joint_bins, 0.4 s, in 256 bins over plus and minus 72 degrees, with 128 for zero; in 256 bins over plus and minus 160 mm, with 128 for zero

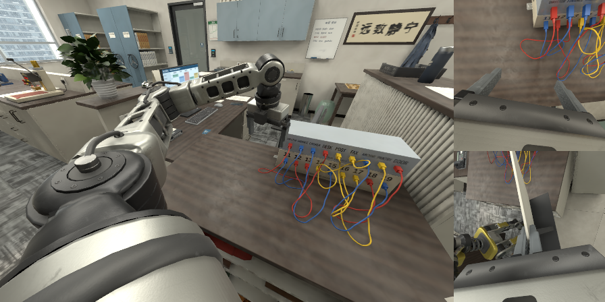R joints 132 64 -120 79 -41 90 -34, 453 -325 343, 4 58 -81, 77 -54 -35, 4. L joints 90 69 -73 103 85 -98 45, 456 363 244, 21 5 -98, 21 -98 0, 110. Torso joints 458. Base. Head 55 35. Camera 91 72 498, 47 67 -57, 82 -57 0

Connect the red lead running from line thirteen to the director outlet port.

128 128 128 128 128 128 128 0 128 128 128 128 128 128 128 255 128 128 128 136 128 128
